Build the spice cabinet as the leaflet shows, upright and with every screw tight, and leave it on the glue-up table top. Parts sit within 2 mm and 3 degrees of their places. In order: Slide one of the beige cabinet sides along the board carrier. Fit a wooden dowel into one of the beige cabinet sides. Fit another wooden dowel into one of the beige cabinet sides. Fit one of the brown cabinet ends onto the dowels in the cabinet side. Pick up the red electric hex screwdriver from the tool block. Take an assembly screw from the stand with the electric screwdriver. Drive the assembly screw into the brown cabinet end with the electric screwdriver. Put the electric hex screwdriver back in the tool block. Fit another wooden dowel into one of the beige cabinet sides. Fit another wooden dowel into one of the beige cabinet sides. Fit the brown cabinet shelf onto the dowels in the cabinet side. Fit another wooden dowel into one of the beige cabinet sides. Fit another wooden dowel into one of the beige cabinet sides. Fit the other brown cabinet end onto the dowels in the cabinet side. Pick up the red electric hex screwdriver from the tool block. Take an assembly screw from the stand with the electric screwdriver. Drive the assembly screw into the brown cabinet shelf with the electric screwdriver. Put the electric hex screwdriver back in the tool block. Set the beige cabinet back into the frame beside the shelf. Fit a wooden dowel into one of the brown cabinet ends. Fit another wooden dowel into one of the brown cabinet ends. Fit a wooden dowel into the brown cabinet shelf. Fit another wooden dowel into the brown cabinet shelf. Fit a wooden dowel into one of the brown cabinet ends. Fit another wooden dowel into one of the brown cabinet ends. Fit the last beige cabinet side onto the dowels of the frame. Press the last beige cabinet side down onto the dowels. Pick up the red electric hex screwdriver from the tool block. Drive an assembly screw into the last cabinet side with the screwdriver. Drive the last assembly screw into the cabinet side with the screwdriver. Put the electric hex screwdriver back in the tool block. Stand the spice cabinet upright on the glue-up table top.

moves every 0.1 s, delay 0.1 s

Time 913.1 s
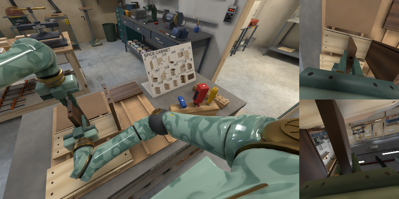C545 R422603327454499589411500454028e512585309 L421589330499600500589500546031e398539262 E470545

hold
hold
hold
R503500495 L500494499
R507501488 L500486499
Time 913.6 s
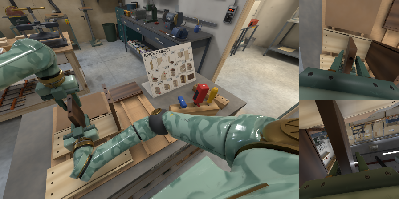C545 R422603327454499589411500454040e512586309 L421589330499600500589500546040e398539261 E470545

R511500480499500500500 L498475498501502501500
R514500473 L495465497502507502500
R515499470 L489465493503515504500
R515499470 L482475489505523506500
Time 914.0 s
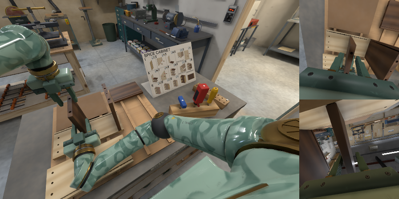C545 R427603317453501588412499453040e515591305 L419578329498600503592501540040e396532259 E470545

R513499474 L478483488507529508500
R510500480500500499500 L477487487507531509500
R506499487 L477490487506531510500
R503499495 L477492488505530511500
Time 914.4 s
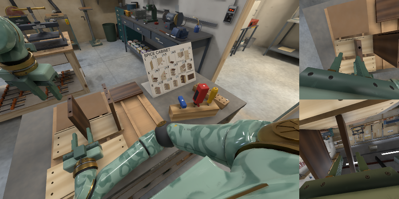C545 R432603308453501588412499453040e517595302 L411571325490599514599509505040e389533253 E470545

R501500499 L477495487505530512500e483518478
L477497487504530512500
L480499489503526511500
L485499492503520509500
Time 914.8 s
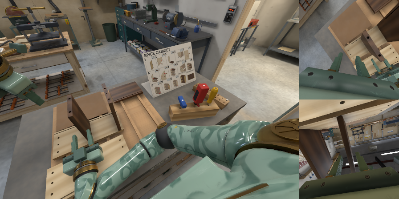C545 R433603307453501588412500453040e517596301 L402569319483595527589526463040e382539243 E470545

L492499495502512506500
L497500498501505503500
hold
hold
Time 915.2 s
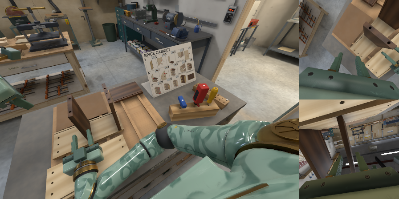C545 R433603307453501589411500453040e517596301 L397568317481592533577535447040e379543238 E470545

hold
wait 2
R500501500
L500501500
hold
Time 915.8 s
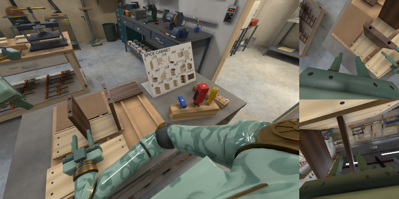C545 R432603307453501589411500453040e517596301 L397569317480592533577535447040e379543238 E470545

hold
L501499499
R501503499e505509496 L501502499e498495498
R500510499e513529484 L500510500499500500500e495491496
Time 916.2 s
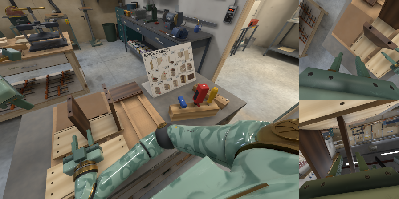C545 R432603307453501588412500453040e518597300 L397569317480592533577535447040e379542238 E470545

R500516499500499500500e519544473 L500516500e494494496
R501516499e519545469 L500515500e495497496
R501509499e517535466 L501509499e496495496
Re511519473 Le498493497
